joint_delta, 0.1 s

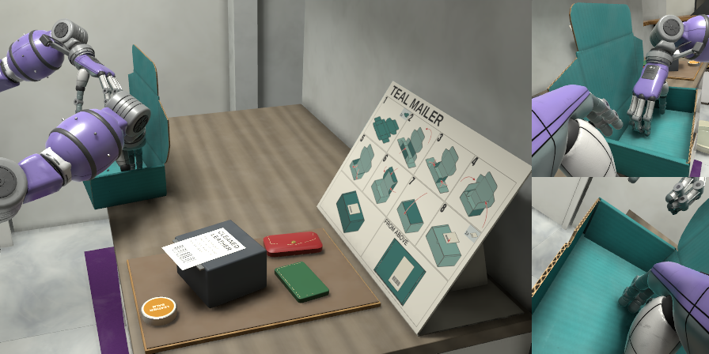R joints 76 24 -42 84 74 -80 -48, 534 -46 17, 1 1 -100, 8 100 1, 80, tips 15 -1 124, 21 94 125, 4 94 125, -13 95 122. L joints 55 41 -9 106 88 -79 -8, 484 160 121, -17 -47 -86, -73 65 -21, 80, tips 15 0 125, 21 -94 125, 4 -95 126, -12 -94 122. Torso joints 378. Base. Camera 452 -1326 633, 27 86 -44, 95 -30 0

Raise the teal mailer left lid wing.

R497497494490495501497485t502505501i500500500m499501501r500500500 L461509532518496529580499t500500500i500500500m500500500r500500500 B500500500
